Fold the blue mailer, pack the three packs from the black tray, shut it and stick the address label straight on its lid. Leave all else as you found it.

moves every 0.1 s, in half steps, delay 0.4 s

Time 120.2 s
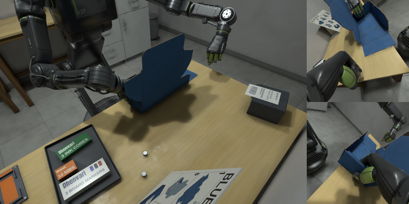C544 R467631387502600503562496578003t517539624i522557625m504555625r488554621l473555608e387599393 L564628448500600500555500584000t521457581i518454624m506456574r490459566l477461560e524575512

Lt496526541i499456503m498475542r499495534l501501523
Lt495550536i504450498m498451545r498462553l497478545
Lt496551519i503467497m499443530r498435543l493444541
Li502479496m500466511r499440521l493435519
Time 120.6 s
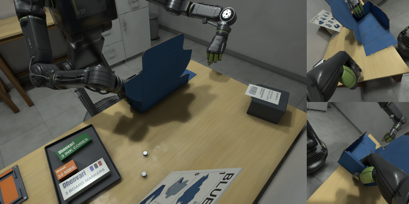C544 R467631387502600503562496578003t517539624i522557625m504555625r488554621l473555608e387599393 L564628448500600500555500584000t520457596i516440628m506456586r490462573l478462562e524575512

Lt499514498i502489497m500481501r500471503l497457499
Lm500492500r500488498l500482493
Li502496499l501494497
Lt500494501i502492497m500494499r499492498l501506503
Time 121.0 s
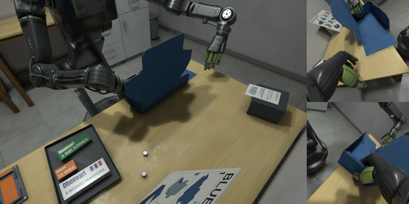C544 R467631387502600503562496578003t517539624i522557625m504555625r488554621l473555608e387599393 L564628448500600500555500584094t515510624i519400626m504401626r488400623l471406607e524575512

Lt499483502i502492497m500482495r498483493l499515506
Rt495538478i497477489 Lt499471503i503493497m500482495r497483493l496516507
Lt499461500i502493496m500482493r497483492l497517505
Lt502458495i502493496m500483491r497484490l498517503
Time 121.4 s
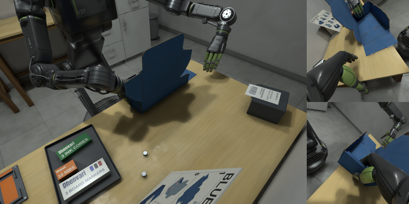C544 R467631387502600503562496578003t517539624i522557625m504555625r488554621l473555608e387599393 L564628448500600500555500584096t515511623i521394624m504394626r488393622l472398603e524575512

Ri496479490r500495498 Lt505458487i501493496m500483490r498485489l500517502
Lt507461481i501493496m501487492r498485488l502516500
Lt508466475i501493496m501491494r499489489l504515499
Ri495481491 Lt508471474i501493496m500494496l506514498
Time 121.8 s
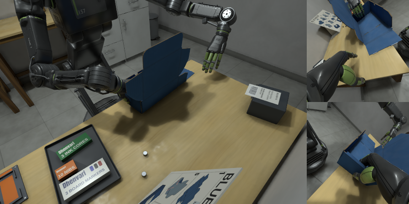C544 R467631387502600503562496578003t516539624i524557625m504556625r487555622l473555609e387599393 L564628448500600500555500584072t515464624i524387621m504368616r484369610l468423612e524575512

Lt505481479i500493496m500495497r500497496l506514497
Li500493496m500496498r499495494l505514496
Ri493483492l501499500 Lt503497495i500493495m500496497l504514495
Lt505500499i501493496m500496497l506513494
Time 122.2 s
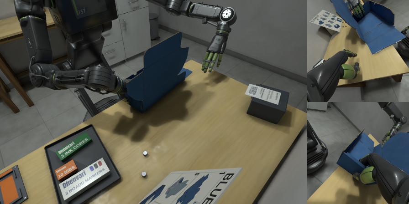C544 R467631387502600503562496578003t516538624i526556625m504556625r487555622l473555609e387599393 L564628448500600500555500584042t525426600i524383619m505356609r483357601l473439611e524575512

Rt497539478i494481491r502493497 Li501493495m500495496r500500499l507512493
Rt500538479i499475488 Lt505500499l507511493
Ri501474487 L496496500t505500499i501494495m500498498r501502502l507509493
Rt503538479i502473486 L494496500t505500498i501494494l508506494
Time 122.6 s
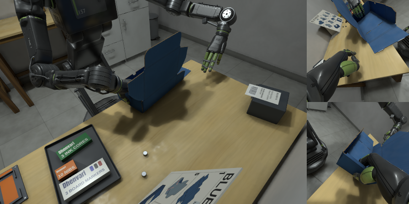C544 R467631387502600503562497578003t513539624i520557625m504556625r486555622l473555609e387599393 L564628448500600500555500584038t529417588i524376615m504351606r482353595l475455607e524575512

Ri499476489l500499500 L494496500t505500499i501494494l507500497
Ri498478490 Lt505500499i501491492l506498498
Lt505500499i501490490l505498498
Lt505499498l505498498
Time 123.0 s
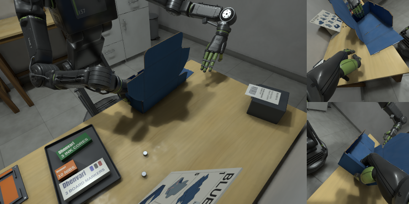C544 R467631387502600503562496578003t512538624i521556625m504556625r488555622l474555609e387599392 L564628447500600500555500584045t536417586i526367608m504347602r483355597l479470597e524575513

R496502502502498498500 Lt504499498i500496495l504498498
R492508506502494498500t503539479i497479490l499498499 Lt504499497i500496495l504498498
R492514506500494498500 Lt504499497i500496495l504498498
R492520504 Lt504499497l504498498
